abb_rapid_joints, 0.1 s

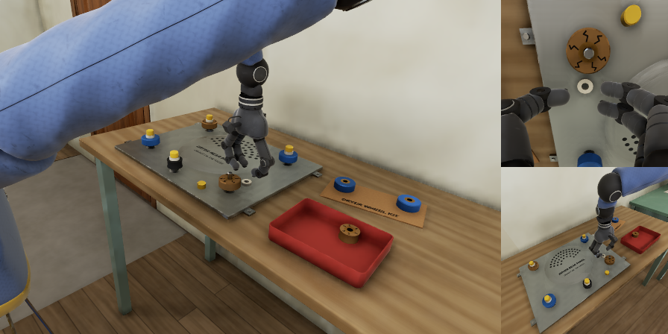R joints 125 33 -120 115 -69 21 78, 694 -151 42, 1 0 -100, -2 100 0, 39, tips 0 -32 160, 15 30 162, -15 30 161. Torso joints 515. Base. Camera 140 -768 466, 60 66 -45, 76 -65 6
MoveAbsJ [124.7,32.9,-119.6,115.0,-69.4,21.1,77.7], vmax, fine, tool0;
g_MoveTo 39.4;
Set_thumb [0.0,-31.7,159.7];
Set_index [15.2,30.5,161.9];
Set_middle [-15.2,29.8,161.5];
Set_torso [515.0];
Set_base [0.0,0.0,0.0];

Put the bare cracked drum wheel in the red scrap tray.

MoveAbsJ [127.3,33.9,-118.1,117.7,-70.9,23.3,79.4], vmax, fine, tool0;
g_MoveTo 58.4;
Set_thumb [0.0,-40.3,166.8];
Set_index [15.2,40.7,169.2];
Set_middle [-15.2,40.3,168.7];
Set_base [0.1,0.2,0.0];
